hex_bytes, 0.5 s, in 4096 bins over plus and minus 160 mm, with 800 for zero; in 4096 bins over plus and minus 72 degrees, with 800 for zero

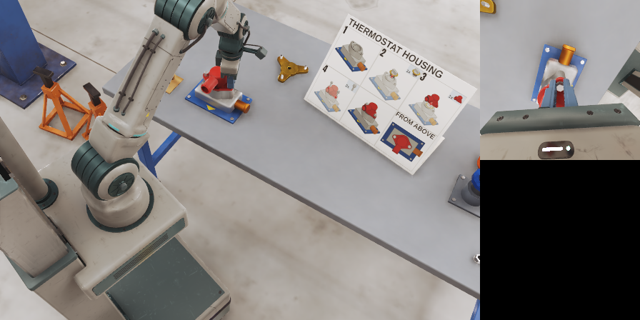R -3 1030 950, 0 100 1, -15 1 -99, 12. Base. Camera 1144, 2 84 54, 100 -2 0

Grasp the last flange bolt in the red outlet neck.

7E88248107FE807D22CD1800800800
